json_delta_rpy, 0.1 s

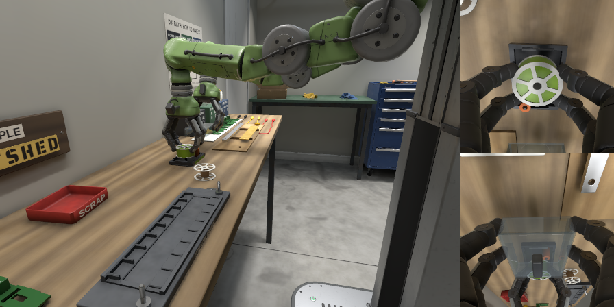R 567 -119 76, 1 35 -94, -100 3 0, 67, tips 18 -42 146, 18 41 146, -18 41 146, -18 -42 146. L 572 44 48, 0 0 -100, 100 -3 0, 40, tips 19 28 146, 18 -28 146, -18 -25 146, -18 25 146. Base. Camera 265 746 267, 22 -93 -31, -97 -23 -1

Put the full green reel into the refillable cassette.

{"right": {"grip": 0.41}, "left": {"position": {"x": 0.5, "y": -0.4, "z": -3.4}, "grip": 0.20}}
